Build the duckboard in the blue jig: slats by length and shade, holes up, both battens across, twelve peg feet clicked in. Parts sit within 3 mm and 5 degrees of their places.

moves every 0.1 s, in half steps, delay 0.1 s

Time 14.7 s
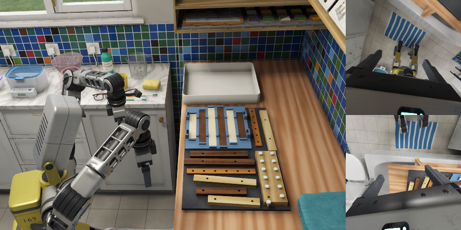C538 R465725453500600500476500597110e422696401 L437731518500600500524500403110e386699564

hold
R500496500 L500496500
R500488500e500488500 L500488500e500488500
R500478500e500474500 L500476500e500474500
R500466500e500464497 L500466500e499464501
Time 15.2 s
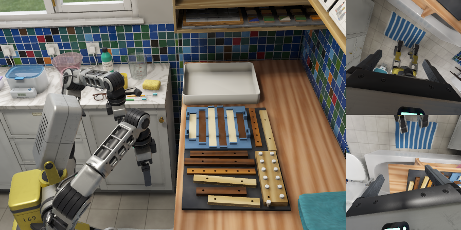C538 R465723453500600500476500597110e422695401 L437729518500600500524500403110e386698564

R500456500e500460500 L500458500e500460500
R500448500e500458503 L500450500e500458497
R500452500e500458503 L500450500e500458497
R500458500e500458500 L500456500e500458500
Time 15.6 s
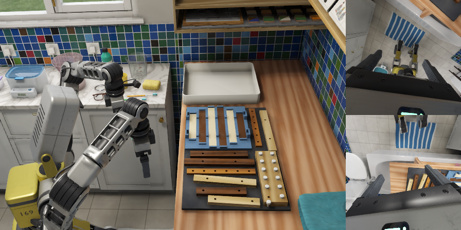C538 R465713453500600500476500597110e422686401 L437719518500600500524500403110e386689564

R500458500e500458500 L500458500e500458500
R500458500e500458500 L500458500e500460500
R500462500e500460500 L500462500e500460500
R500462500e500460500 L500462500e500460500
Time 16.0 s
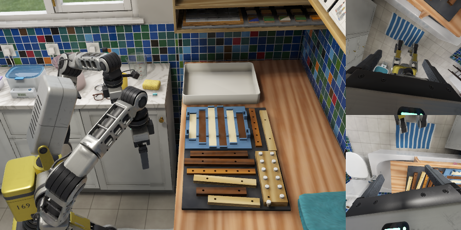C538 R465703453500600500476500597110e422677401 L437709518500600500524500403110e386680563

R500460500e500460500 L500460500e500460500
R500458500e500460500 L500458500e500460500
R500460500e500460500 L500460500e500460500
R500462500e500460500 L500462500e500460500
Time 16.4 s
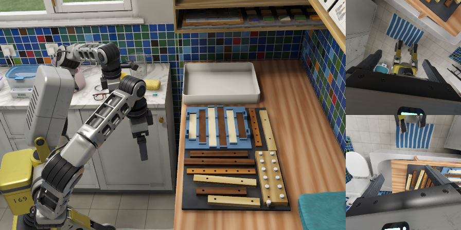C538 R465694453500600500476500597110e422668401 L437700518500600500524500403110e386671563

R500462500e500460500 L500462500e500460500
R500462500e500460500 L500462500e500460500
R500462500e500460500 L500462500e501460501
R500462500e501460499 L500462500e501460501
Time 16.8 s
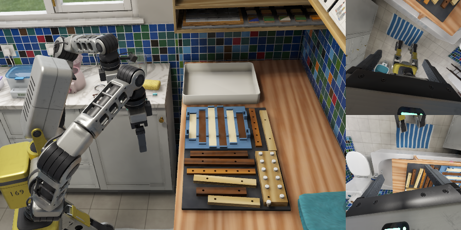C538 R465686453500600500476500597110e422659401 L437691518500600500524500403110e386662563

R500466500e500460497 L500468500e500460503
R500476500e500466494 L500478500e499466504
R500488500e500482497 L500488500
hold
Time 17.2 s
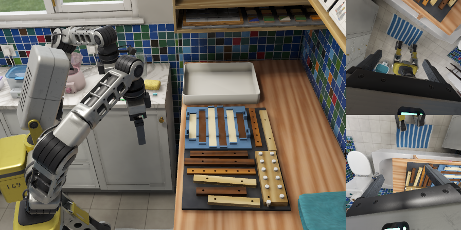C538 R465679453500600500476500597110e422650401 L437685518500600500524500403110e386653564

hold
hold
hold
B501500503
B503500509
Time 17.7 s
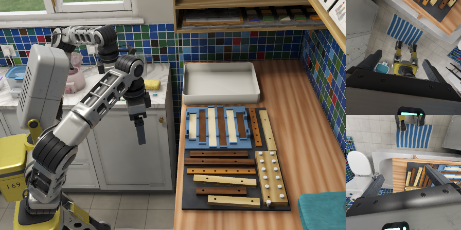C538 R465679453500600500476500597110e422650401 L437685518500600500524500403110e386653564

B505500519
B507500529
L500500503 B510500537
R500500503 B512501545
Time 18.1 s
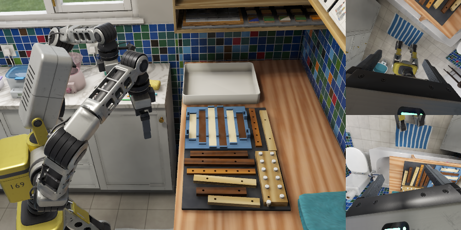C538 R468679460500600500469500595110e428650404 L436685524500600500531500405110e383653565

B514501553
B516501560
B518501566
B519501570
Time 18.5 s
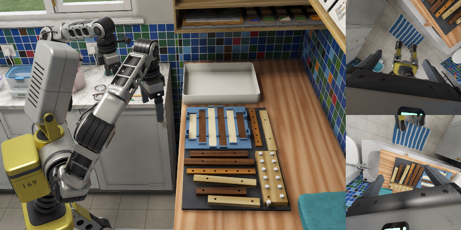C538 R475679480500600500453500588110e444650417 L432685537500600500547500412110e374653569

L499500501 B519501574
B520502577
B521502578
B521501578
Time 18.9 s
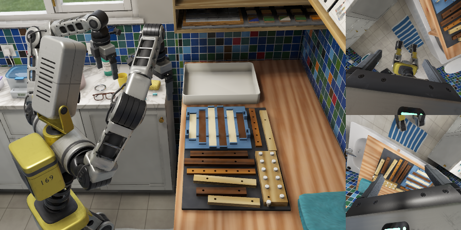C538 R478679509500600500434500575110e462650440 L424685554500600500566500425110e359653572

B521501578
B520502577
B519502573
B518501569
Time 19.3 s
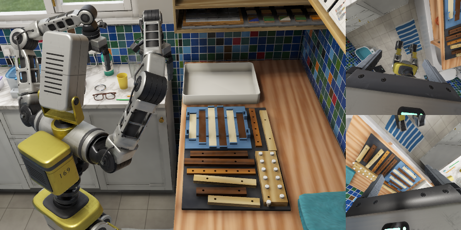C538 R475679538500600500418500557110e476650467 L411685569500600500582500443110e344653570

B517501564
B515501558
B513500551
B512500543
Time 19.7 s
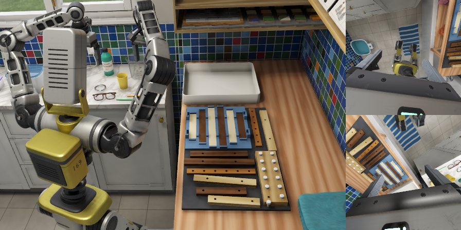C538 R467679560500600500409500540110e482650492 L398685578500600500591500459110e332653567

B510500534
L503500500 B507500526
B504500517
R503498497
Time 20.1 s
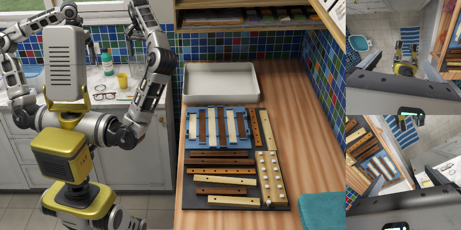C538 R461679571500600500405500531110e483650506 L391685582500600500595500469110e326653564

R503500497 B506500495
R501500499 B518500481
B533499466
L505502507 B545498453
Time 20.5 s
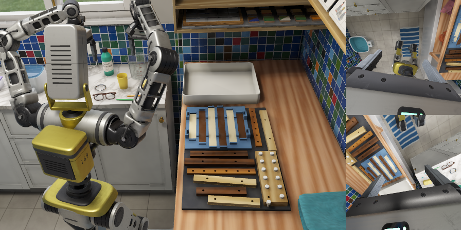C538 R465679572500600500406500534110e484650508 L395685586500600500594500466110e328653568

R504502504 L506502505 B553498444
B557497440
R501500499 B557497440
B553497445
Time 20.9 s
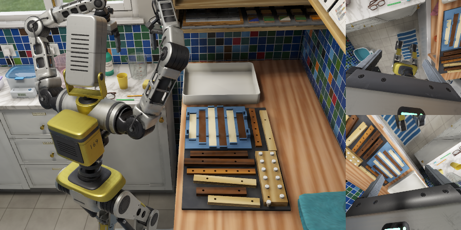C538 R487679581500600500413500550110e493650514 L421685607500600500587500450110e349653598

B544498453
B532499465
L496498496 B519499479
hold
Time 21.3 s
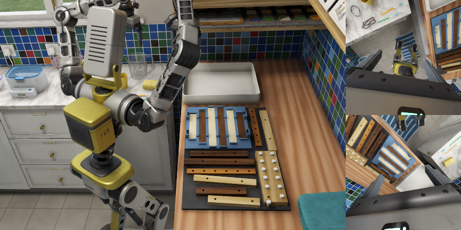C538 R504679585500600500421500561110e502650517 L442685620500600500579500439110e372653622

R496498499
hold
R499500501
hold
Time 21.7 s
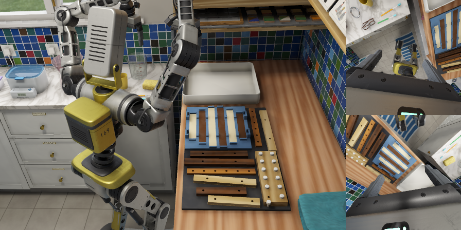C538 R504679585500600500421500561110e503650517 L442685619500600500579500439110e374653624

L500500500
hold
hold
hold
R509520487500502500460e525514484
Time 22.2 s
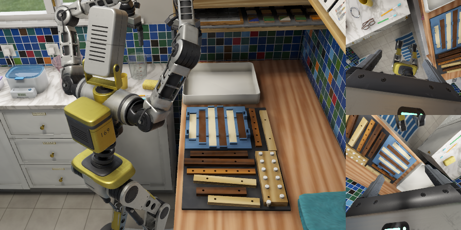C538 R504679585500600500421500561110e503650518 L442685619500600500579500439110e374653624

R517542472500504500460e552532469
R527560457500512500460e565548456
R532572449500522500464e566556446
R532578446500526500500e562562443
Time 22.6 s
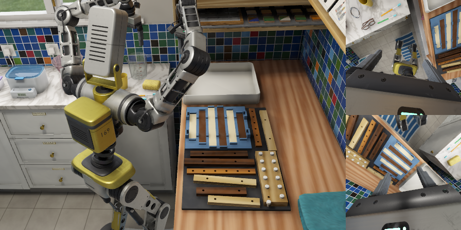C538 R508687579500600500424500565068e512656511 L442685619500600500579500439110e374653624

R532580446500528500500e558570444
R534580444500528500500e548572443
R535580443499528501500e536570441
R534580444499530501500e532578446
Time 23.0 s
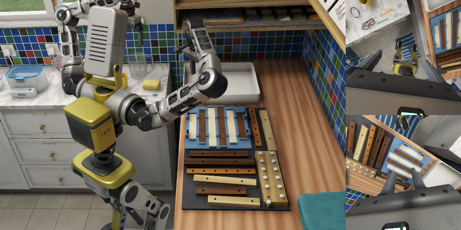C538 R515705567500600501439500580041e525671498 L442685619500600500579500439110e374653624

R534580444500530500500
R534580444500528500500
R534578444500528500500e511590448
R534580444499528499500
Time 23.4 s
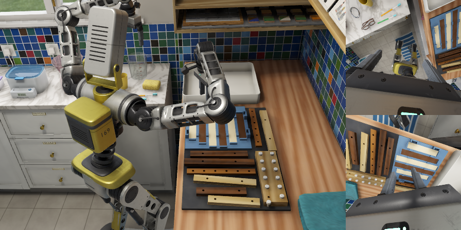C538 R523723554500600501459499591041e530690485 L442685619500600500579500439110e374653624

R534582444497528500500
R531584450500530500500
R528586453500530500500
R525590460500528500500
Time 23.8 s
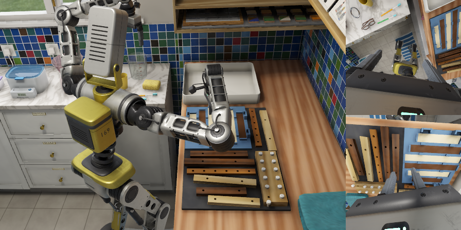C538 R530742542500600500481500598041e529710474 L442685619500600500579500439110e374653624

R521594468499528499500e468548458
R514596475499524499500e470524465
R510592482500516500500e474520475
R506574490500508500500e485508484
